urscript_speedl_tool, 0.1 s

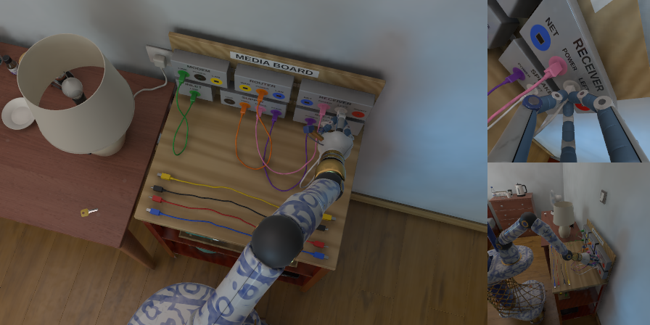R 259 1295 578, 23 41 88, 89 -45 -2, 4, tips 0 -10 147, 6 4 144, -11 5 146. Base. Camera 2248, 0 94 33, 100 0 0

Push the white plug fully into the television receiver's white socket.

speedl(in_tool([0.011, 0.007, 0.021, 0.00, 0.00, 0.00]), a=5)
rq_move(255)
set_thumb([0.000, 0.000, 0.000])
set_index([0.000, 0.000, 0.000])
set_middle([0.000, 0.000, 0.000])
set_base([0.000, 0.000, 0.00])
